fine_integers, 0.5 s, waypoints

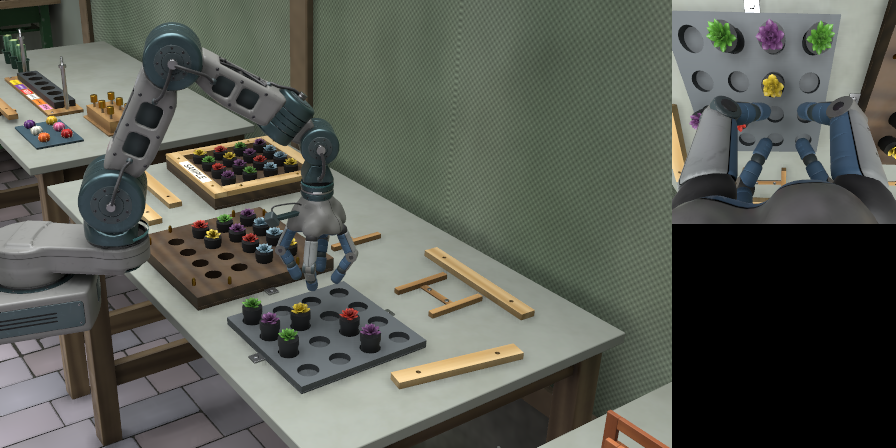R 562 -132 102, -1 0 -100, 50 87 0, 55, tips 0 -37 157, 37 0 157, 0 37 157, -37 0 157. Base. Camera 87 -1547 894, 31 85 -42, 94 -34 1
56226,-13236,10211,-8070,-30304,-2,5502,0,-3676,15684,3713,0,15747,0,3725,15704,-3689,0,15721,0,0,0

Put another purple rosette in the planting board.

61740,-27450,9013,-8113,-30358,43,5522,0,-3682,15681,3720,0,15741,0,3734,15698,-3765,0,15714,1,0,0
